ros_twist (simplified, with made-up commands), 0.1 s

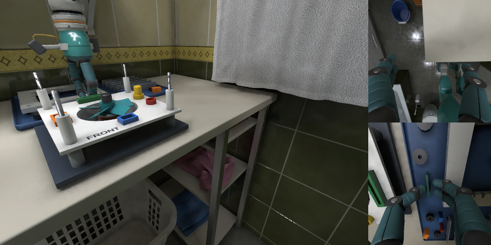R 630 -141 773, -1 -1 -100, 100 7 -1, 13, tips 0 -15 145, 12 14 147, -12 14 146. L 382 269 904, 0 0 -100, 0 -100 0, 126, tips 0 75 145, 12 -74 147, -12 -74 147. Base. Head -40 26. Camera 161 -59 898, 69 -58 -44, -64 -76 0

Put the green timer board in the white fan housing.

right_twist: {linear: {x: 0.000, y: 0.000, z: 0.000}, angular: {x: 0.00, y: 0.00, z: 0.00}}
right_gripper: {position: 0.003}
right_thumb: {thumb_x: 0.000, thumb_y: 0.000, thumb_z: 0.000}
right_index: {index_x: 0.000, index_y: 0.000, index_z: 0.000}
right_middle: {middle_x: 0.000, middle_y: 0.000, middle_z: 0.000}
left_twist: {linear: {x: 0.000, y: 0.000, z: 0.000}, angular: {x: 0.00, y: 0.00, z: 0.00}}
left_gripper: {position: 0.126}
left_thumb: {thumb_x: 0.000, thumb_y: 0.000, thumb_z: 0.000}
left_index: {index_x: 0.000, index_y: 0.000, index_z: 0.000}
left_middle: {middle_x: 0.000, middle_y: 0.000, middle_z: 0.000}
cmd_vel: {linear: {x: 0.000, y: 0.000}, angular: {z: 0.00}}
head: {pan: 0.00, tilt: 0.00}
